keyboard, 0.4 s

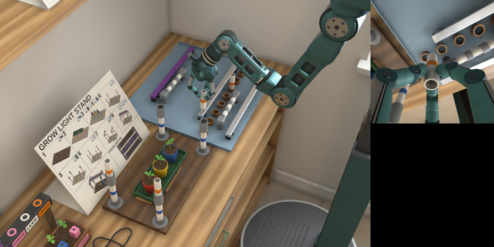R 63 1157 1295, 0 100 0, 100 0 8, 15, tips 0 -16 152, 13 7 152, -15 8 152. Base. Camera 1327, 0 71 70, 100 0 0

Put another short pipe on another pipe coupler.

> a65 r59 s21 q4 x15
